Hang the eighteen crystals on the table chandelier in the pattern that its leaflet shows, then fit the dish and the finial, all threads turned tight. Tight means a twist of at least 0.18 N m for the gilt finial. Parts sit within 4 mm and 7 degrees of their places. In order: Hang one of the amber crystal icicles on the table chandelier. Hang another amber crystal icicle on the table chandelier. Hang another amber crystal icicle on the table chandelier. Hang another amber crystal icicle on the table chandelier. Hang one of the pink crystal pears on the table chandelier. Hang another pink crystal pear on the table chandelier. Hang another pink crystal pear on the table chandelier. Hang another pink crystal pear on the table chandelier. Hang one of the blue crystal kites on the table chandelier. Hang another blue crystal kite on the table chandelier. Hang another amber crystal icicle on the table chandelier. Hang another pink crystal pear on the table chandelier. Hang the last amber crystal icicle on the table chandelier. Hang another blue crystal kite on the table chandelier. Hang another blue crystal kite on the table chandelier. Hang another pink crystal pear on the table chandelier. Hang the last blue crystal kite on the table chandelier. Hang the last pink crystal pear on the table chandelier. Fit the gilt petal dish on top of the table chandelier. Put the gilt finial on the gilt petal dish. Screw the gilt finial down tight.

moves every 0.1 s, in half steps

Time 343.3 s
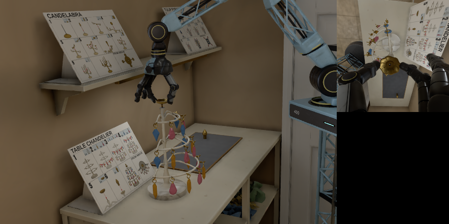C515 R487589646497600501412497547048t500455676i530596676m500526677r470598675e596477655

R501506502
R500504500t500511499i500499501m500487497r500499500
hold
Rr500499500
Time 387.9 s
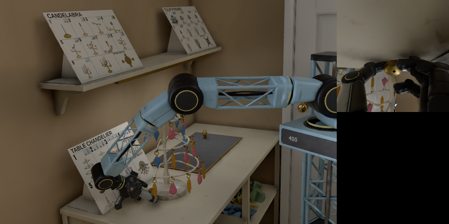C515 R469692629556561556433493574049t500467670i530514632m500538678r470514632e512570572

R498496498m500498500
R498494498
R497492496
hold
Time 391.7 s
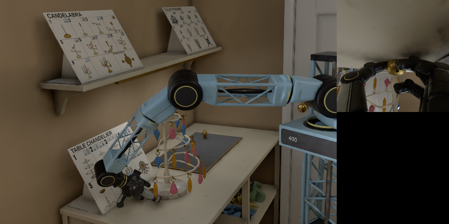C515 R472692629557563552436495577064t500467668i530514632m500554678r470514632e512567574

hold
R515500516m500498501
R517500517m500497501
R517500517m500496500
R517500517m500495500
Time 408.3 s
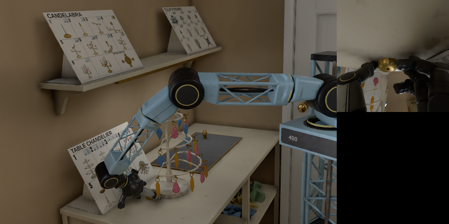C515 R467691632547562563422495563053t500446677i530514632m500523682r470514632e513565569

R500496498
R500494498
R497492496
hold
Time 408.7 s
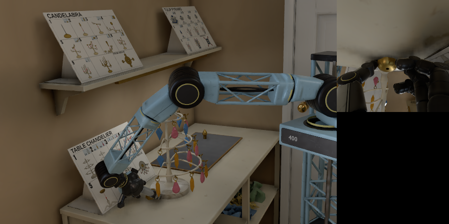C515 R467690632547562563422495563053t500446677i530514632m500522682r470514632e513564569

hold
hold
R500498498
R497496494
R494494489
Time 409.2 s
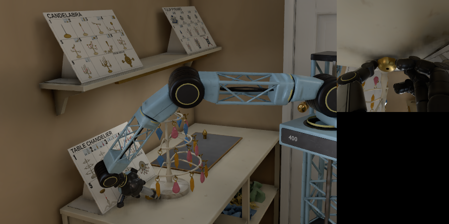C515 R467690631547562563422495563053t500446677i530514632m500522682r470514632e513564568

R489492486
R487488482
R484486478e502496500
R484484474
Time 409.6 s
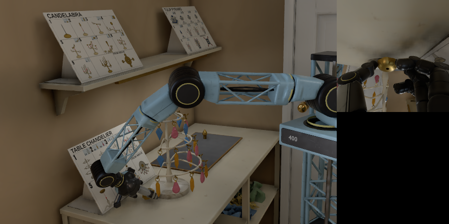C515 R464687627547562563422495563053t500446677i530514632m500522682r470514632e513564567

R479482471
R476478465500498500500
R471474460
R466470453
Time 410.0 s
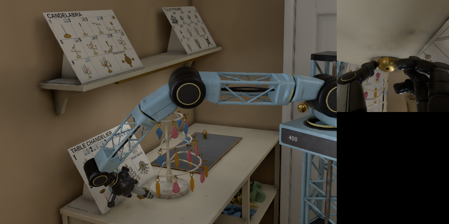C515 R459683620546562563422495562053t500446677i530514632m500522682r470514632e513563565

R460466444498500500500
R452460433
R454452429498498502500
R474444429497496505500
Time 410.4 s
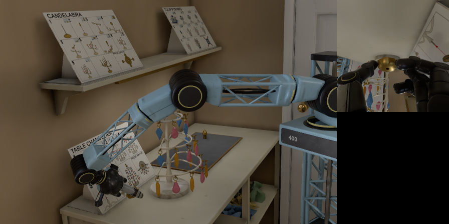C515 R449674606545564563421495561053t500446677i530514632m500522682r470514632e514565560

R501436433493494509500
R528434449492492513500
R547438464492492513500
R559442476492492512500
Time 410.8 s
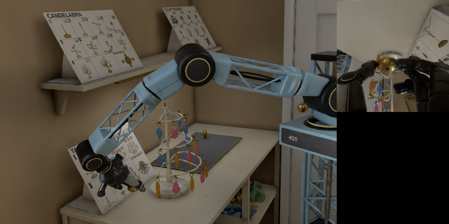C515 R455662596535570562418491557053t500446677i530514632m500522682r470514632e520543552

R566442481492492511500
R570442484492492512500
R575440488490494512500
R578440493490494512500
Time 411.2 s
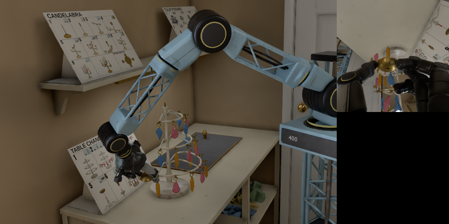C515 R470650593525577559416487553053t500446677i530514632m500522682r470514632e532517549

R581438499490494514500
R585438502490496514500
R586438506490496514500
R587440514490498514500
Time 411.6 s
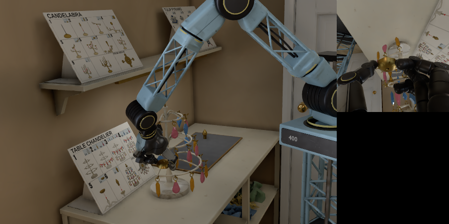C515 R487638594514583554416481550053t500446677i530514632m500522682r470514632e549494550

R588442518490498516500
R589444526488500516500
R590446532489500518500
R590450542489502518500
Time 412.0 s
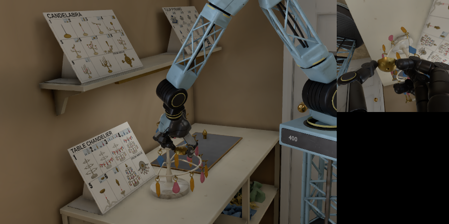C515 R505627599502588548418474551053t500446677i530514632m500522682r470514632e570476556

R590452552487504520500
R588456565487506522500
R585460575486508525500
R580468582486510525500
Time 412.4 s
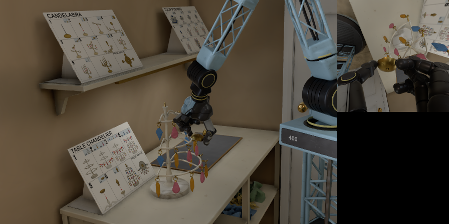C515 R523618612488591539426466557053t500446677i530514632m500522682r470514632e593463566

R572476593486512525500
R563486601488516526500
R552494605488518526500
R541500599490516526500
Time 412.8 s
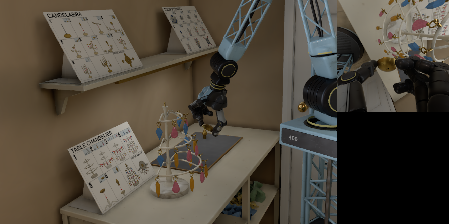C515 R535616633475591532439459568053t500446677i530514632m500522682r470514632e608458577

R526502583493514521500
R514506562495512517500
R507506554496510513500
R509506553496510513500
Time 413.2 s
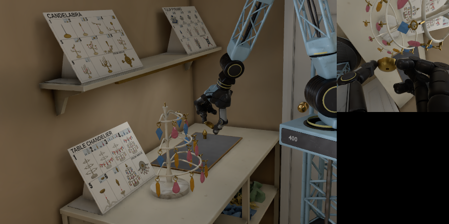C515 R538617646467589531450456574053t500446677i530514632m500522682r470514632e608458583

R508512572495514517500e469510532
R508522596494518525500e440522542
R500532611493522530500e414534557
R498538620493526532500e404544571
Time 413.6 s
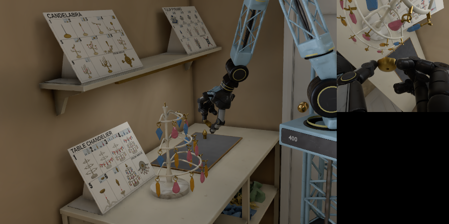C515 R539622666456584532469453582053t500446677i530514632m500522682r470514632e597462592

R495542616493526532500e399554577
R490544609495524531500e402564581
R485546604497524529500
R482550602499526529500
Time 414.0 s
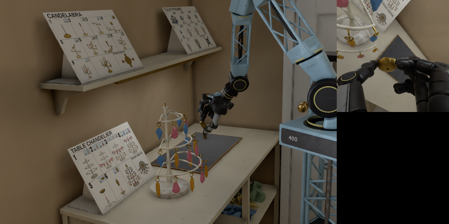C515 R536631688446575537494453588053t500446677i530514632m500522682r470514632e578474609

R480554599499526531500
R478558597501526530500
R475560595501526530500
R475564591501526532500
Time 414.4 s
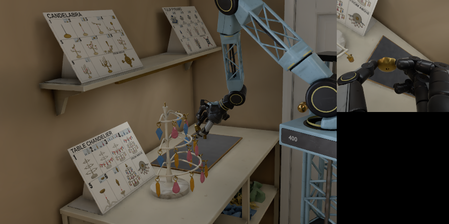C515 R531643708439564546519455587053t500446677i530514632m500522682r470514632e564491626

R472568590502526534500
R472572590504528534500
R470576586504528534500
R470580578506526536500
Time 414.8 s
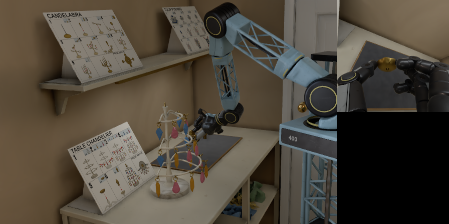C515 R525657726435548559545462581053t500446677i530514632m500522682r470514632e555513644

R472582574506526537500
R475580567506526536500e488626573
R477574557506524536500e499618567
R485562541505518530500
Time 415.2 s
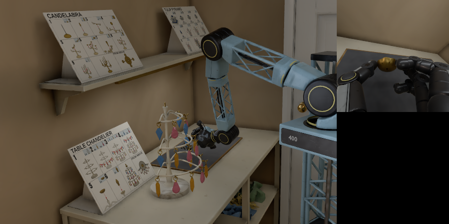C515 R521672740436530571566474571053t500446677i530514632m500522682r470514632e552538659

R490550526504514524500
R492532513505510515500
R495522507504506510500
R496510503501502506500
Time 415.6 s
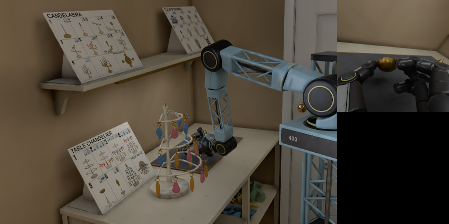C515 R520679743438522575572479566053t500446677i530514632m500522682r470514632e552550664

hold
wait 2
R500500500
hold
R500504500
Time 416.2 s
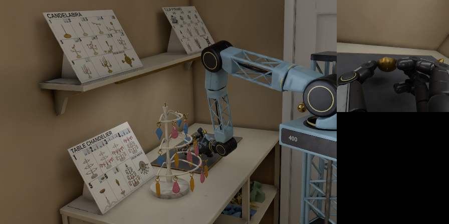C515 R519679743438522575572480566053t500446677i530514632m500522682r470514632e552551664

R500510500
R500518500
R502522498
R502522498
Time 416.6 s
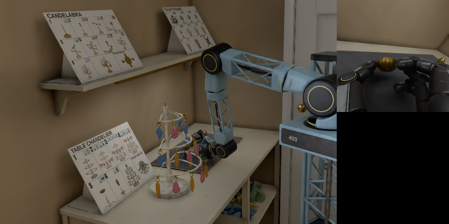C515 R519682743438522575572480566053t500446677i530514632m500522682r470514632e552554665

R500518500
R500512500
R500510498
R500506498
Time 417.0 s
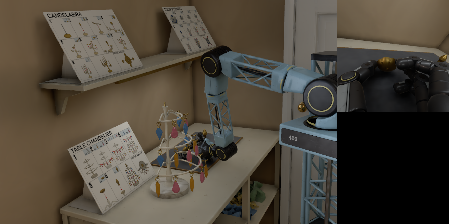C515 R520685743438522575572480566053t500446677i530514632m500522682r470514632e552557666

R500504500
hold
hold
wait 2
Rt500499498m500500499
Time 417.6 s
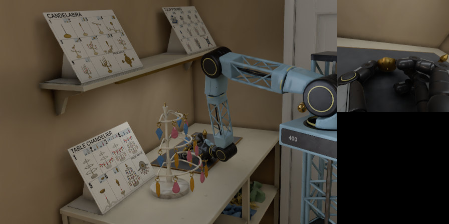C515 R519686743438522575572480566053t500446677i530514632m500522682r470514632e552558666

Rt500499497m500511501
Rt500499495
Rm500511501
Rt500500499m500508499
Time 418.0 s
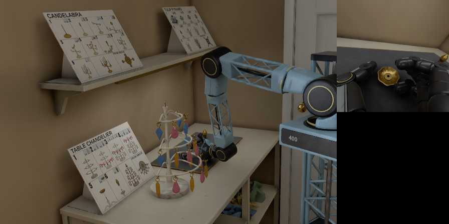C515 R519685743438522575572480566065t500445673i530514632m500533682r470514632e552558666

Rt500500502m500507498
Rm500507498
Rm500506498
Rm500507498
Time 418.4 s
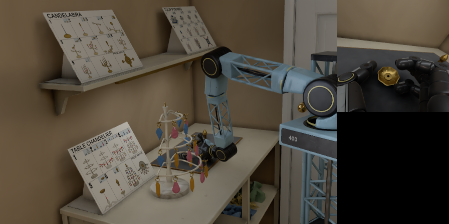C515 R519685743438522575572480566073t500445675i530514632m500541680r470514632e552558666

Rm500507498
hold
Rm500503499
hold
R504496497
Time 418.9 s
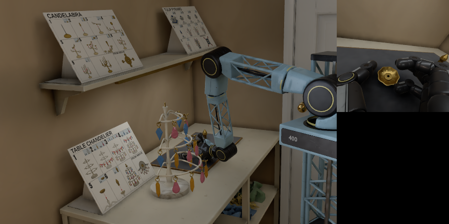C515 R519685743438522575572480566078t500445675i530514632m500546678r470514632e552558666

R508490497
R510480496
R512470496
R511456492
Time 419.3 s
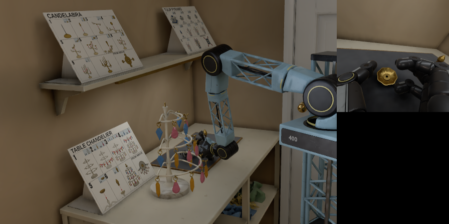C515 R521682742438522575572480566078t500445675i530514632m500546678r470514632e553554666

R511446492
R509442492
R507446493
R505456493
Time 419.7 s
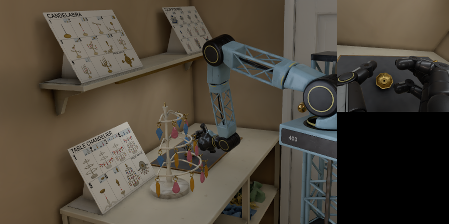C515 R523671741438522575572480566078t500445675i530514632m500546678r470514632e554543663

R503468495
R502484498
hold
hold
hold
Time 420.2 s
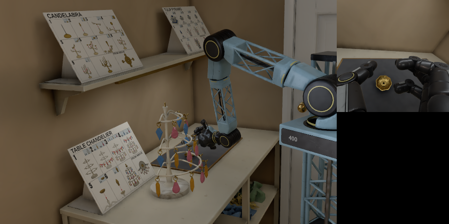C515 R524667740438522575572480566078t500445675i530514632m500546678r470514632e555539662

Rt500498501i500502506m500502500r500502506
Rt500489504i500520529m500513503r500520529
Rt500478504i500563542m500527503r500563542
Rt500468501i500592527m500538500r500593526
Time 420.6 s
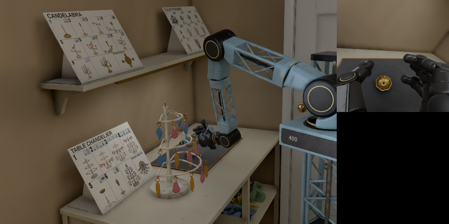C515 R524667740438522575572480566110t500432679i530549670m500564681r470549670e555540662

Rt500472498i500585502m500530498r500589499
Ri500551486m500520497r500553485
Rt500491497i500521488m500508498r500520488
Rt500496498i500511492r500508493
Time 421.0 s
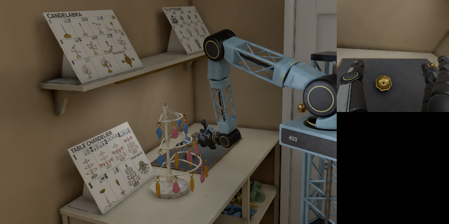C515 R524667740438522575572480566153t500409677i530618662m500590679r470620661e555540662

Ri500507494
R498498500499502496500t500502499i500505496m500497499
R492500499496504490500t500506500m500493500
R483500493493506481500t500509500m500491500
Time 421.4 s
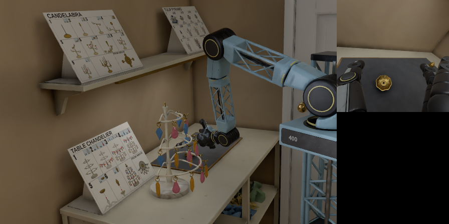C515 R523667740440526576572478565150t500412676i530623659m500585678r470624657e554538661

R473500486487510470500t500510500m500490500
R466498477480510463500t500510500m500490500e471428426
R465496469473508460500t500508500m500489500
R472498468469502459500t500507500m500489500
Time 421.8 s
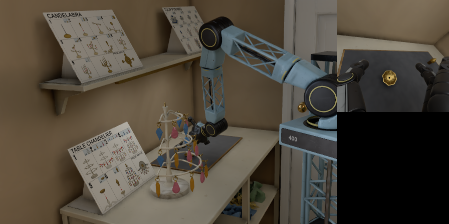C515 R516668736453549573569469565126t500423677i530624658m500572678r470624657e550526649

R481498473465496461500t500506500m500489500
R492500479463490461500t500506499m500489499
R504502489462484464500t500507499m500489499
R514504498464480467500t500508499m500489500
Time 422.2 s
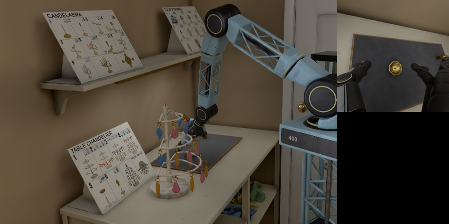C515 R515669732464576555555470578105t500430676i530624658m500559678r470624657e556513645

R520504509469480473500t500508500m500489501
R520506511474480476500t500509500m500488501
R521506515476482480500t500509500m500495500
R523506516478482479500t500510500m500495500
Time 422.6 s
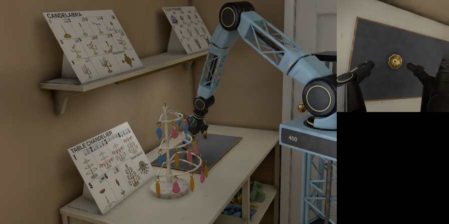C515 R520671733472589536540476588086t500439676i530624658m500548678r470624657e572510658

R526508520478480479500t500510500
R526510520476478478500t500509500e581528572
R531512525473476474500t500509500
R529512528471476472500t500501500i500500499m500494499r500499501
